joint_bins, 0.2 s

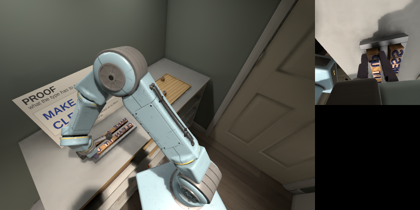R joints -32 36 33 117 -43 42 -44, 307 372 44, -1 0 -100, 87 50 -1, 25. Torso joints 461. Head -18 49. Camera 14 160 646, 63 -21 -75, -31 -95 0

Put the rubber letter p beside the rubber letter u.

127 129 127 128 127 126 130 0 128 128 128
